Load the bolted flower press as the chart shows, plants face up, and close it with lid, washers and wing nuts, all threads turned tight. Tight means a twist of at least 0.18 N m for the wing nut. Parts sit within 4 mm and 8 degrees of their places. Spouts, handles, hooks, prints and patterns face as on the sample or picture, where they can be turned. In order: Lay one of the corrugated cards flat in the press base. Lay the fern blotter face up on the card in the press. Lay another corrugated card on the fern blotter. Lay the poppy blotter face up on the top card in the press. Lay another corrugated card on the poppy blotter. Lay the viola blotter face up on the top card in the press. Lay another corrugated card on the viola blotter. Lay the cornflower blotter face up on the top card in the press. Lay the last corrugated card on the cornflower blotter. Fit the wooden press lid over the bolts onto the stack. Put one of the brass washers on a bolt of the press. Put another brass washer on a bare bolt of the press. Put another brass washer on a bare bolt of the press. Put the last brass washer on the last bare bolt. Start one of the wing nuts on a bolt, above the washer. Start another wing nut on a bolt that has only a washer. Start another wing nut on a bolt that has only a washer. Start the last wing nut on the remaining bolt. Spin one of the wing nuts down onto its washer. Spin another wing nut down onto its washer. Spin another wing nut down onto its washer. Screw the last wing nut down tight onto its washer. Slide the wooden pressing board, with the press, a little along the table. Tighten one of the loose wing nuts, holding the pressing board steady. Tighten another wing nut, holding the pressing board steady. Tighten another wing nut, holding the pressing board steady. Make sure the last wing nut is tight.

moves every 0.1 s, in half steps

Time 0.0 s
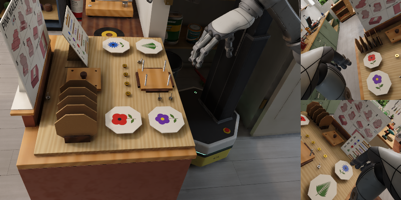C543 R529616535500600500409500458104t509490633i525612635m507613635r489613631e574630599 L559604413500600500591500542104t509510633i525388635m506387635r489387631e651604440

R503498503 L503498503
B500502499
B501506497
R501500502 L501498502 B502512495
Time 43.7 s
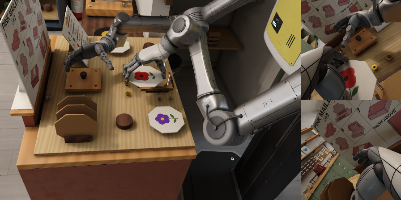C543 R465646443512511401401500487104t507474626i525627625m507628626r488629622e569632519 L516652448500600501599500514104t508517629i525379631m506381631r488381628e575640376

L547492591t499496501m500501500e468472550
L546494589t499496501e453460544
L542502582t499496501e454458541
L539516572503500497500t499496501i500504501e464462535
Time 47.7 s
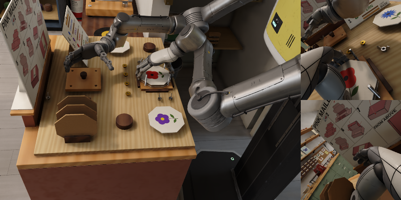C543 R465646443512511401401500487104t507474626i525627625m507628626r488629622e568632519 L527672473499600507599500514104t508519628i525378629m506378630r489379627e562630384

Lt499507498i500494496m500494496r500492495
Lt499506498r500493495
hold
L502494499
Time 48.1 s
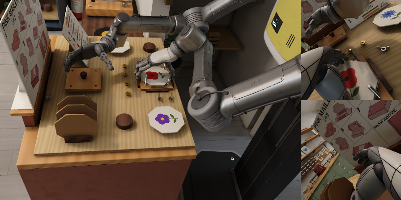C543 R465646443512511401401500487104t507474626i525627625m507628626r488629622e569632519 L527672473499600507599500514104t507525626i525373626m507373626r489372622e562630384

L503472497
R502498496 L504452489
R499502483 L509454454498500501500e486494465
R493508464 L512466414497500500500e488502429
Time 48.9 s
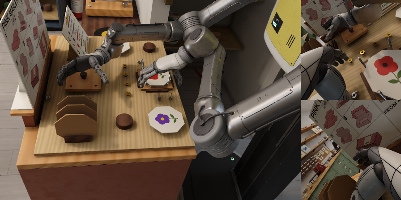C543 R461651426513510401401500487104t507474626i525627625m507628626r488629622e563632506 L532661445499600505599501514104t507525626i525372625m507373626r489371622e561631360

R490522422 L518494387494500499500e515496396
R496520433 L517494389494500499500e520490395
R500516450 L516500394496500498500e523486400
R503510469 L515508405496500498500e527484407
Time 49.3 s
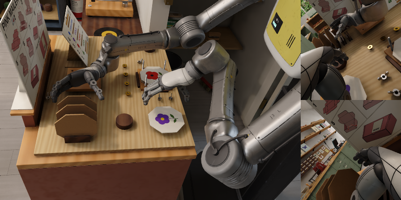C543 R460656412513510401401500487104t507474626i525627625m507628626r488629622e559631494 L535661422499600502599501514104t507525626i525372625m507373626r489371622e566629338

R504504486 L510518437496500498500
L505526472
L502520493
L503506500
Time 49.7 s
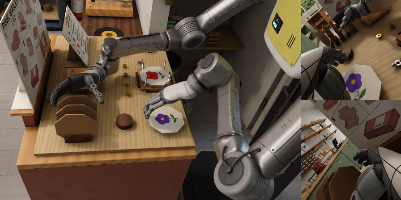C543 R460657410513511401401500487104t507474626i525627625m507628626r488629622e559631493 L537665413500600500599500513104t507525626i525372625m507373626r489371622e571628329

hold
R503498500
hold
hold
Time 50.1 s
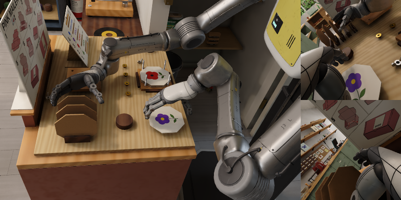C543 R460657410512511401401500487104t507474626i525627625m507628626r488629622e559631493 L537665413500600500599500514104t507525626i525372625m507373626r489371622e571629329

L501498504
R503496503
hold
hold
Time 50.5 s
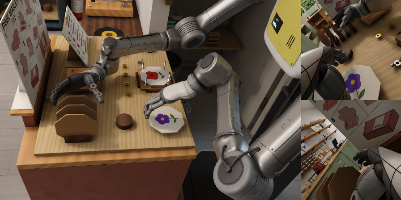C543 R460657410512511401401500487104t507474626i525627625m507628626r488629622e559631493 L537665413500600500599500514104t507525626i525372625m507373626r489371622e571629330

hold
R503496500
Re503504482
Re509510470
hold
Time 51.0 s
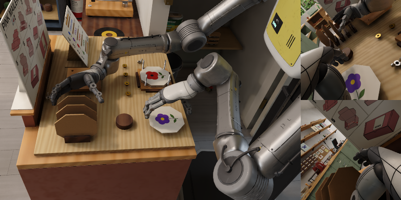C543 R460657411513511401401500487104t507474626i525627625m507628626r488629622e560633490 L537665413500600500599500514104t507525626i525372625m507373626r489371622e571629330

hold
R503498500500502500500
hold
hold
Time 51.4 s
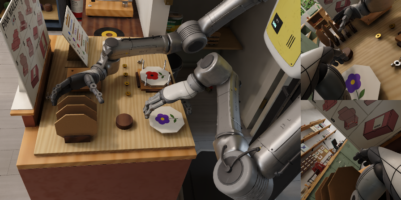C543 R460657410512511401401500488104t507474626i525627625m507628626r488629622e561633490 L537665413500600500599500514104t507525626i525372625m507373626r489371622e571629330

hold
R504502486
R505508472
R506510469
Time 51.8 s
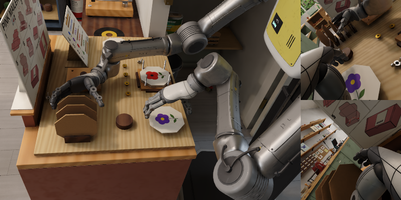C543 R461658407512511401401500488104t507474626i525627625m507628626r488629622e561633487 L537665413500600500599500514104t507525626i525372625m507373626r489371622e571629330

R505508475
R506504485
L503498503
hold
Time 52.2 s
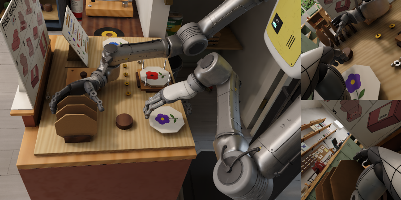C543 R461659404512511401401500488104t507474626i525627625m507628626r488629622e561633484 L537665413500600500599500514104t507525626i525372625m507373626r489371622e571629330

hold
Rt500501500i500499501m500498501r500498501
Rt501505501i500496504m500495504r500495504
Rt501508503i500492506m500495504r500492506
Rt501505502i500494504m500495504r500495503
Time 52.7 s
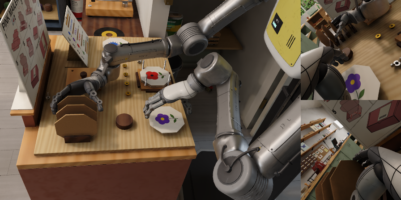C543 R461660404512511401401500488104t508479627i525624629m507624629r488624625e561633485 L537665413500600500599500514104t507525626i525372625m507373626r489371622e571629330

Rt500503501i500494503m500494503r500494503
Rt499500500i500497501m500499500r500494503
Rt499504501i499495501m500499499
Rt499506502i499496501
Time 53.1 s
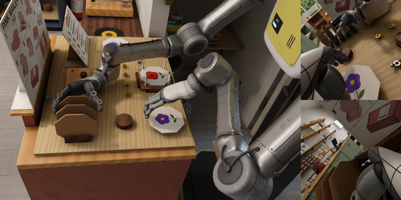C543 R461660404512511401401500488104t508479628i525619631m507620631r488618629e561633485 L537665413500600500599500514104t507525626i525372625m507373626r489371622e571629330

Rt500510502i499495502m500497501r501500500
Rt500508502i500495503r500499500
R503494500t499506501i500493503
R501476502t499504501r500496501
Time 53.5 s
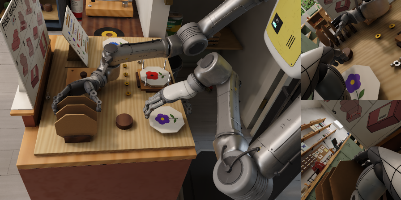C543 R461659404512511401401500488104t508484629i525622630m507619631r488620628e561633485 L537665413500600500599500514104t507525626i525372625m507373626r489371622e571629330

R502454506t499504501r500497501
R512434511506498501500t499504501e504500551
R525428521514498501500t499504501e510500578
R550450542529500504500t499505501e527506592
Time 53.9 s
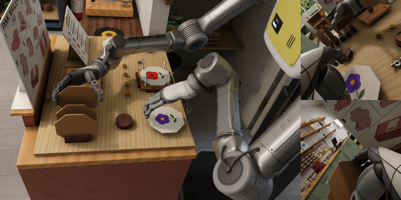C543 R463648406512516402401500488104t508483629i525620631m507619632r488619628e562634496 L537665413500600500599500514104t507525626i525372625m507373626r489371622e571629330

R573480559541500505500t499505501e549516587
R582494564546500506500t498505501
R582500564549498506500t498505501i500494502
R581502563549498506500t498505501
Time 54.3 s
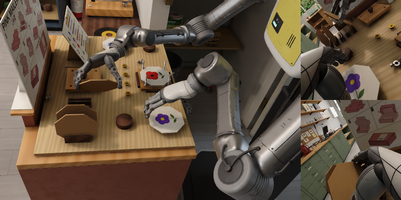C543 R479646421510549413401499488104t508483629i525619631m507619631r488619628e574638513 L537665413500600500599500514104t507525626i525372625m507373626r489371622e571629330

R579504564549498503500t498505501
R579504564551498505500t498505501
R581504566551498505500t498505501r501497501
R581506566551498505500t498504501
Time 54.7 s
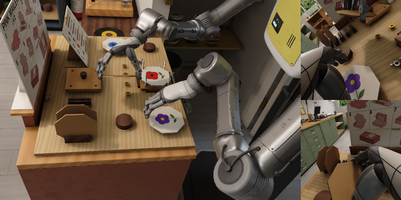C543 R493648434506574434401498488104t508483629i525619631m507619631r488619628e583638525 L537665413500600500599500514104t507525626i525372625m507373626r489371622e571629330

R579506564552498503500t498504501
R581508563552498503500t498505501i500495502r500496501
R581508563552498503500t498505501
R580508561552498503500t498505501
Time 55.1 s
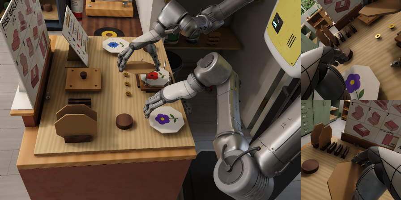C543 R512650452501595470401497487104t508483629i526620631m507619631r489619628e588635535 L537665413500600500599500514104t507525626i525372625m507373626r489371622e571629330

R577512561552498503500t498505501r500497501
R570522556548498502500t498505501
R560532547540500501500t498504501i499495502m500497501
R537536529526500500500t498504501e515498511
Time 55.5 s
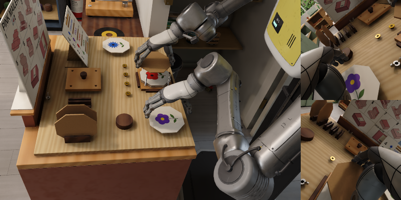C543 R526654465497600502401497486104t508483629i525620631m507619632r489619628e593633541 L537665413500600500599500514104t507525626i525372625m507373626r489371622e571629330

R516534513513500497500t498505501
R503522503t498505501
Rt498505501
Rt498505501r500496501
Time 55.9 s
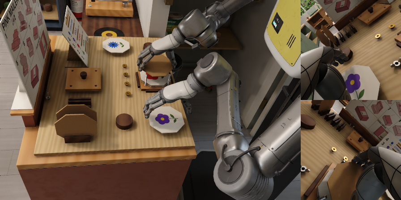C543 R528659467498600508401499486104t508483629i525620631m507619632r489619628e595633542 L537665413500600500599500514104t507525626i525372625m507373626r489371622e571629330

R504498499t498505501
Rt498505501
Rt497505501
Rt497505501
R500500497t497505500m500498500
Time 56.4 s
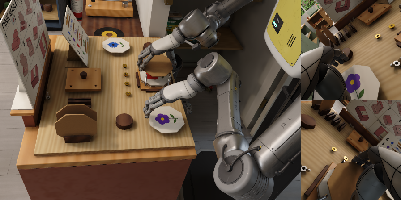C543 R528659467498600508401499486104t508483629i525620631m507619632r489619628e595633542 L537665413500600500599500514104t507525626i525372625m507373626r489371622e571629330

Rt497505500
Rt497505501i500496502
Rt497504501
Rt497504501
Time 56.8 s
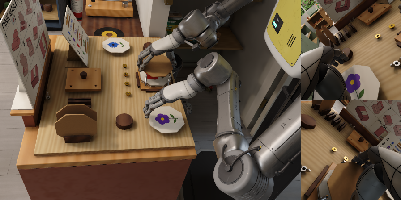C543 R528659467498600508401499486104t508483628i525620631m507619632r489619628e595633541 L537665413500600500599500514104t507525626i525372625m507373626r489371622e571629330

R503498500497500503500t497505501 L502506499
R501496502492500506500t497505501 L502518499
R500498503489500506500t497505501 L502526499498500501500
R500504500t497505501 L502528499
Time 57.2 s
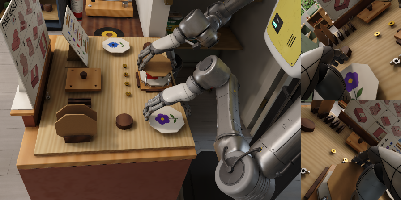C543 R528659467495600503401495486104t508483629i525620632m507619632r489619628e598633543 L537669413500600500599500514104t507525626i525372625m507373626r489371622e572629330

R500516500498500501500t497504501 L502528499500502500500e503500495
R502524499t497504500 L500522497e501498494
R502532499t497505500 L500514497e500498497
R502538499t497505501
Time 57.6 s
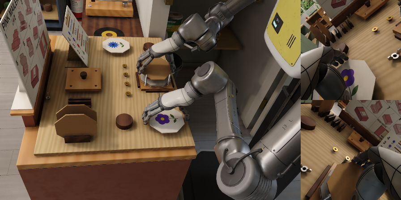C543 R527664467495600502401495486104t508483628i525620632m507619632r489619628e600634543 L536674413500600499599500513104t507525626i525372625m507373626r489371622e573630329

R503538500t497505501
R503532500t497505501
R502520499t497505501
Rt497505501
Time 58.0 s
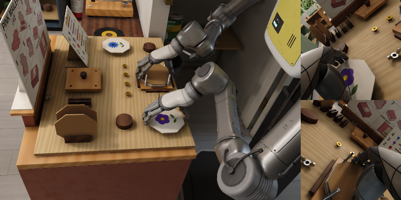C543 R528671467495600502401495486104t508482628i525620632m507619632r488619628e603635543 L537674413500600500599500513104t507525626i525372625m507373626r489371622e573630329

Rt497505501
Rt497505501
Rt496505501
Rt496506501
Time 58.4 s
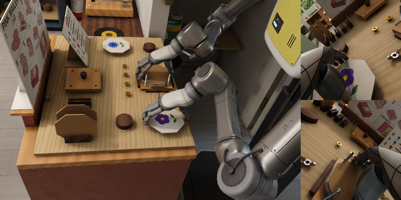C543 R528671467495600502401495486104t508482628i525620632m507619631r488619628e603635543 L537674413500600500599500513104t507525626i525372625m507373626r489371622e573630329

R502498499t496506501
Rt496506501
Rt496505501
Rt496505501
R502498499t496505501
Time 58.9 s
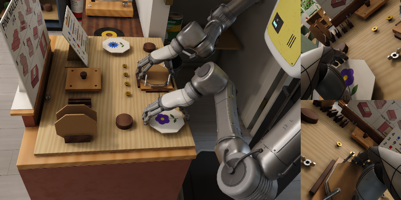C543 R528671467495600502401495486104t508482629i525620632m507619632r488619628e603635543 L537674413500600500599500513104t507525626i525372625m507373626r489371622e573630329

Rt496506501
Rt496506501
Rt496506501
Rt496505501r500497501 Lt500499500i500501500r500501500
Rt498502500i500498500m500499500r500499501 Lt501496501i500504503m500504503r500504503
Rt500500499i500501500m500501500r500500499 Lt501495502i500506505m500505504r500507505
Rr500500499 Lt501495502i500505503m500505503r500505503
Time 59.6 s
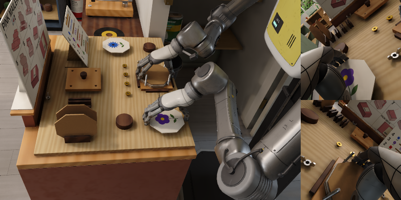C543 R528671467495600502401495486104t508482628i525621631m507619631r488619628e603635543 L537674413500600500599500513104t508521627i525376628m506376629r489375625e573630329

Rt500499499i500501499m500501499r500501499 Lt500496502i500506503m500505503r500505503
Rt500499500i500501499m500501499 Li500505503m500505503r500504503
Rt500498499i500502498m500502498r500502499 Lt499501499i500501500m500500499r500505503
Rt499494498i500508494m500505496r500506496 Lt499497501i500502501m500499499
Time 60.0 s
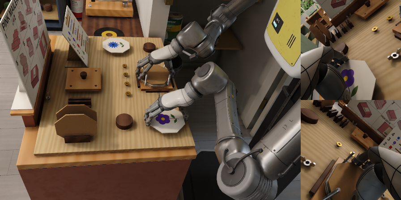C543 R528671467495600502401495486104t508480627i525620632m507621630r488620627e603635543 L537674413500600500599500513104t508520628i525379631m506381631r489381628e573630329

Rt499492498i500512490m500507495r500508495 Lt500495501i500502500m500499499r500501500
Ri500508492m500505497 Lt500493502i500503501m500502501
Rt500499500i500502498 Lt500493502i500505502m500503502
R502484499i500498502 Lt499495501
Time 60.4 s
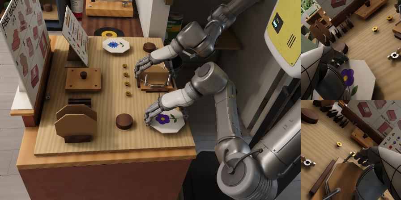C543 R528671467495600502401495486104t507472625i525630623m507627626r488628622e603636543 L537674413500600500599500513104t508517629i525379630m506381631r489380628e573630329

R500460500i500497502 Lt499496501r500502501
R480446491485500497500t500501500 L502486499t499496501m500501500
R444446476461498494500 L502464499t499496501i499506502r500503501
R419452466445498494500 L498448517t499496501
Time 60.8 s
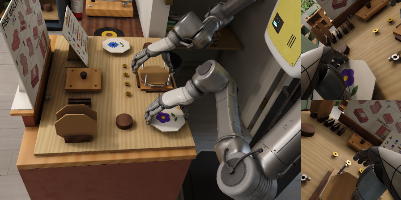C543 R522662464498599489401496486104t507475626i525627625m507627626r488628622e599634543 L537670413500600500599500513104t508516629i525379630m506381632r489380628e572629329

R408458462437500493500e464486501 L496440545t499496501e464498551
R408464462434500492500 L492448572t499496501e457500580
R408466462435500494500 L492464590500500500500t499496501e461504594
R407470460435500494500 L491476599t499496501e468504602
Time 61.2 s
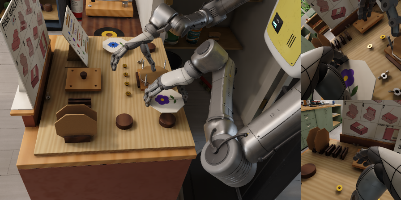C543 R505654454505587450401498487104t507475626i525627625m507627626r488628622e590631542 L535661424500600500599500513104t508517629i525380630m506381632r489380628e564629344

R409474459435500494500 L491480599503500500500t499496501e472500601
R407476457434502492500 L491482599t499496501e477494600
R406482456434502492500 L490482597t499496501i500505502e481490599
R410490458438502494500e432490453 L490480597t499496501e485484598
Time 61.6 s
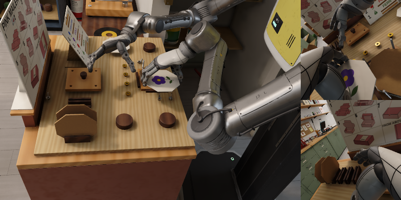C543 R483647442511548413401499486104t507475626i525627625m507627626r488628622e578629536 L531657449500600500599500513104t508517629i525380630m506381632r489381628e558629367

R414496459442502493500e436502429 L488480598503500503500t499496501e488480595
R431500467454504494500e453516415 L490488591t498496501e493480586
R453502474468504496500e469520422 L492502582503500500500t498496501e493478570
R476504484480502498500e482512447 L496514555t498496501e485472544
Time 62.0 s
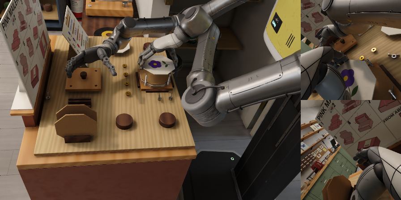C543 R469646435512516402401500487104t507475626i525627625m507627626r488628622e568631520 L528654467500600501599500513104t508517629i525380630m506382632r489381628e556624386

Re490504475 L500524526t498495501e479474512
L501522504t498495501e483484496
R503498497 L500510497t498495501e492494494
Lt498496501e497498497
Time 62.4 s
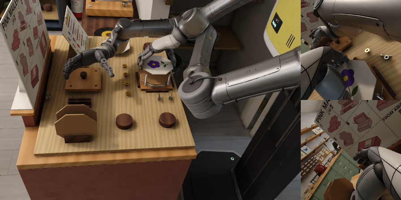C543 R467646433512510401401500488104t507475626i525627625m507627626r488628622e568632517 L528659473500600501599500513104t508517629i525380630m506382632r489381628e553620388

Lt498496501
L502498499501500502500t498496501
Lt498495501
R501496502 Lt498495501
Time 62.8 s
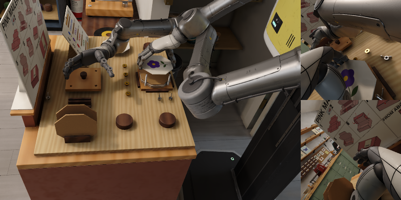C543 R467646433512510401401500488104t507475626i525627625m507627626r488628622e568632517 L527659473499600502599501513104t508517629i525380630m506382632r489381628e553620388

R501490517 Lt498495501
R501482536 Lt498496501
R503476554 Lt498496501
R506474560 Lt498496501
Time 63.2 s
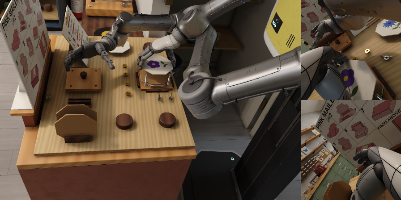C543 R466642442512510401401500488104t507475626i525627625m507627626r488628622e569631522 L527659473499600502599501513104t508518629i525380630m506382632r489381628e553621388

R507478549 L503498497t498495501
R509486529 Lt498495501
R505492512 Lt498495501
Lt498496501r500503501
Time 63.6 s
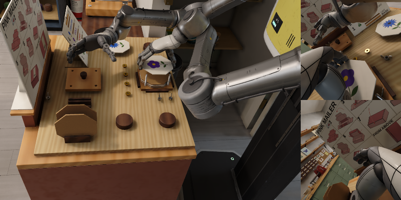C543 R467640448512510401401500488104t507475626i525627625m507627626r488628622e570630527 L528659473499600502599501513104t508517629i525380630m506382632r489381628e553621387

Lt498496501
Lt498496501
R503498497 Lt498495501
L502504499500498500500t498495501
L500510497t498496501
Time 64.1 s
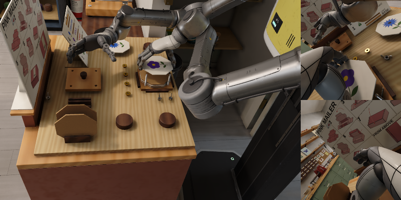C543 R467640448512510401401500488104t507475626i525627625m507627626r488628622e570630527 L527659473499600502599500514104t508517629i525380630m506382632r489381628e553621388

L500518497t498496501
L502524499t498496501
L503534497t498495501i499504502
L503538497t498495501
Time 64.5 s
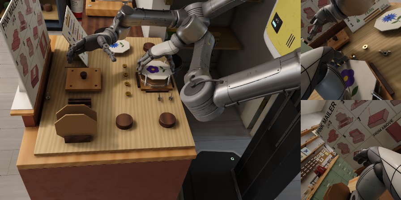C543 R467640448512510401401500488104t507475626i525627625m507627626r488628622e570630527 L527666473499600502599500514104t508517629i525379631m506382632r489381628e555623387

L502534499t497496501e504504499
L502524499t497496500
L503512497t497496500r501503501
Lt497495500i500504501
